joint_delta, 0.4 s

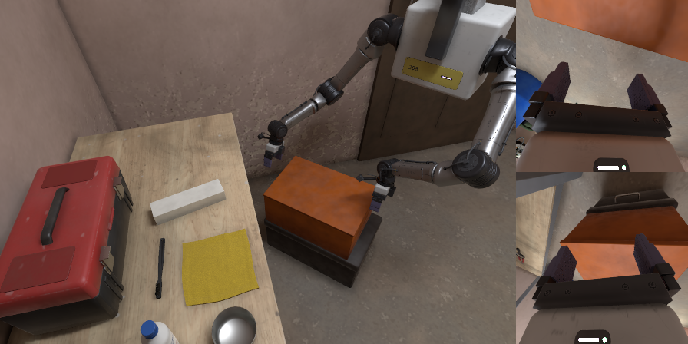R joints 4 29 3 73 34 -66 -113, 448 -485 527, 26 3 -96, -95 -18 -27, 94. L joints 58 13 -124 94 34 -66 31, 351 41 527, 26 7 -96, -95 -17 -26, 94. Torso joints 240. Base. Camera 1297 333 1629, -47 -52 -71, -70 72 -6

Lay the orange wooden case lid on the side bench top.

R589482434347447459504500 L472481512377661617356500 T499
